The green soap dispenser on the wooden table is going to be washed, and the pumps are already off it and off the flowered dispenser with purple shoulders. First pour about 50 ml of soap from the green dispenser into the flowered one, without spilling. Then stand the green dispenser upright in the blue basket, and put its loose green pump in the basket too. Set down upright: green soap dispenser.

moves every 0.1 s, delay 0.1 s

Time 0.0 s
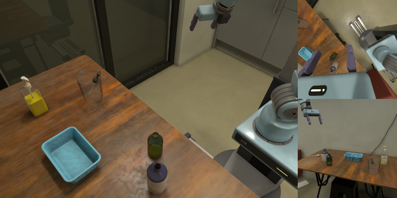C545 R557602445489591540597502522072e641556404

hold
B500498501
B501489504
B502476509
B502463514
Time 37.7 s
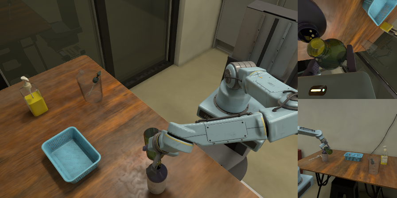C545 R496674361452582531413450496062e600615351

hold
hold
R500500501499500500500
hold
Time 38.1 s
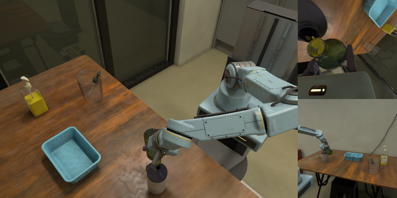C545 R496675361452584527413451498062e600612353

hold
hold
hold
hold
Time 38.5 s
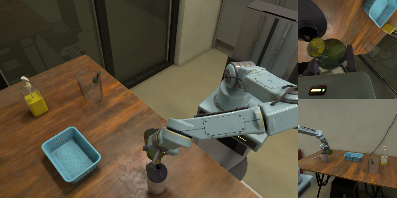C545 R496675361452584526413451499062e599611353

hold
hold
hold
hold
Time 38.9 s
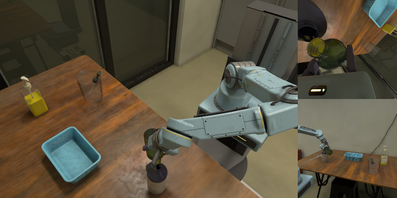C545 R496675361452584526413451499062e599611353

hold
hold
hold
hold
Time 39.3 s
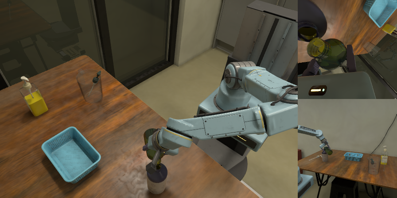C545 R496675361452584526413451499062e599611353

hold
hold
hold
hold
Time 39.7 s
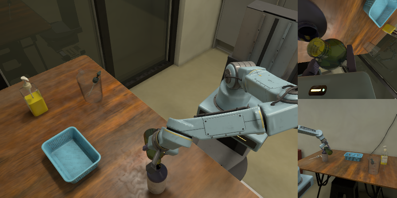C545 R496675361452584526413451499062e599611353

hold
hold
hold
hold
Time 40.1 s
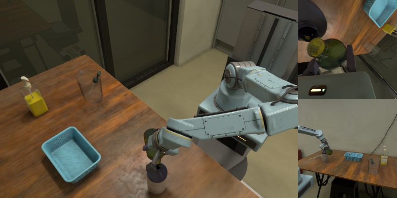C545 R496675361452584526413451499062e599611353

hold
hold
hold
hold
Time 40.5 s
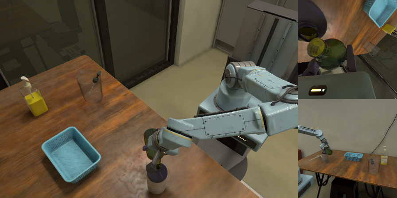C545 R496675361452584526413451499062e599611353

hold
hold
hold
R497497501498501501500
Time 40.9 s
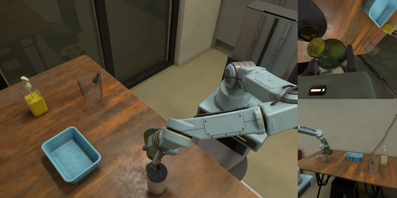C545 R496675361452584526413451499062e599611353

R493495504495503501500
R487492507491505502500
R482490509487507504500
R478489511485508505500
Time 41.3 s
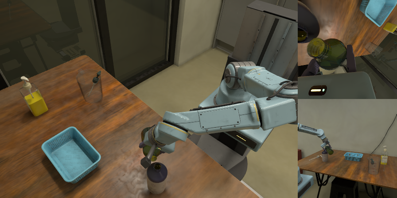C545 R492672363451585521415449509062e597609355

R475490511485508505500
R473492512485508505500
R472495511485508505500e475489512
R470496512484508505500e472490513
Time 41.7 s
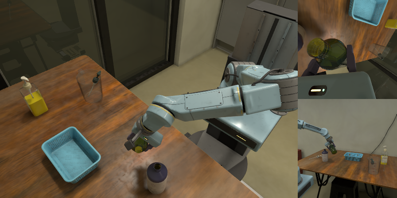C545 R481668368446584508421447532062e588602359

R468498512484508504500
R465499513484508505500
R463501513484508505500
R463503512485508505500
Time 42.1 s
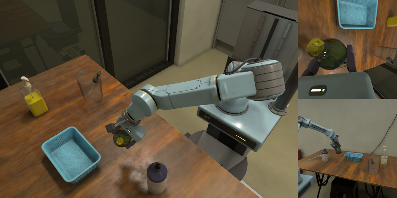C545 R466668373441580495430452553062e574598366

R459505513484508505500
R458506512484508505500
R457506513484508505500e462514511
R456507512485508504500
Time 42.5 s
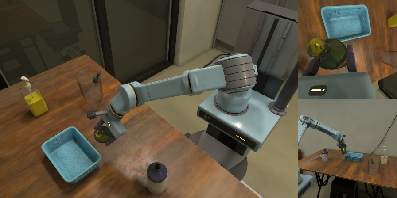C545 R448670379434573485442462572062e558599373

R455508512484508505500
R456507512484508505500
R455506511485508505500
R455506510485508505500
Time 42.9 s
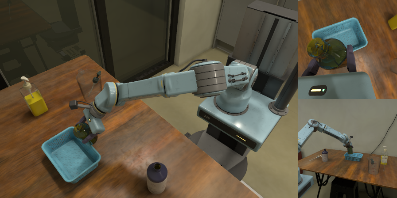C545 R429672384426564478455477586062e542607377

R455506510484508505500
R460505509486507505500
R466504507488506504500e477525512
R476503504491504503500
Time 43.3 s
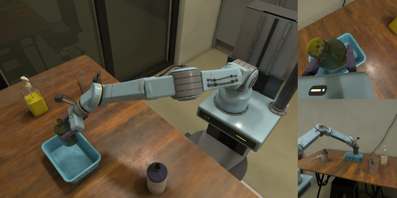C545 R410674389419554475467494594062e527618384

R485503503495502502500
R493501501
R498500499499500501500
hold
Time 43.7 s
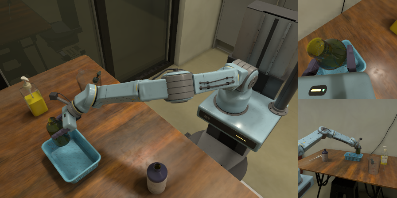C545 R404675390417550474470500595062e522624387

hold
hold
hold
hold
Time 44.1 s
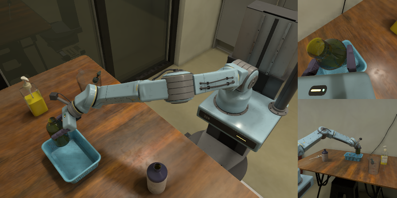C545 R404675390417549473470500595062e522624387

hold
hold
hold
hold
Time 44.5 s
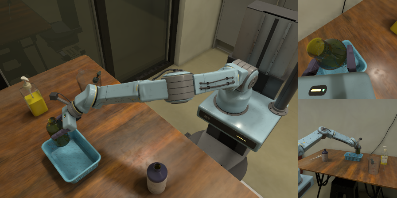C545 R404675390417549473470500595062e522624387

hold
hold
hold
hold
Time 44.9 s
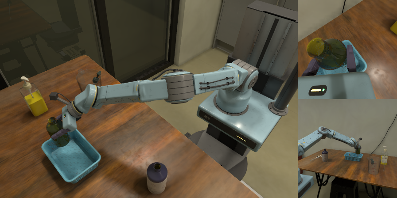C545 R404675390417549473469500595062e522624387

hold
hold
hold
hold
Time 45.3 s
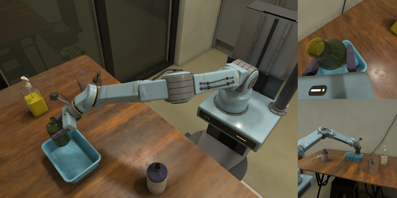C545 R404675390417549473469500595062e522624387

hold
hold
hold
hold
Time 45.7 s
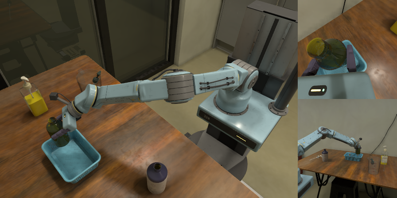C545 R404675390417549473469500595062e522624387

hold
hold
hold
hold
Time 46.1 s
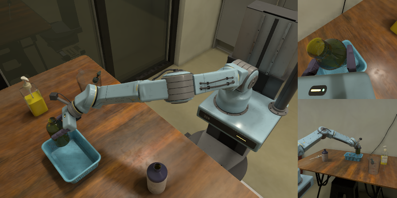C545 R404675390417549473469500595062e522624387

hold
hold
hold
hold
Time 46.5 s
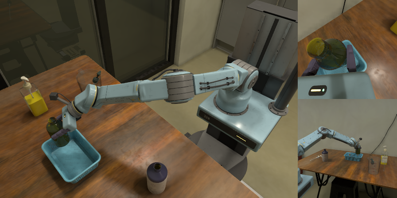C545 R404675390417549473469500595062e522624387

hold
R499506498
R498513496
R497522494
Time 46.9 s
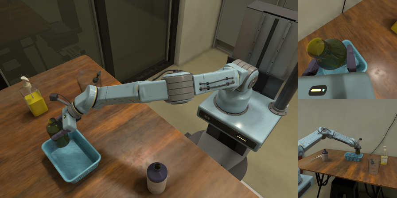C545 R404677389417549473469500595062e522624387

R498526493
R499528495
R499525496
R499520498
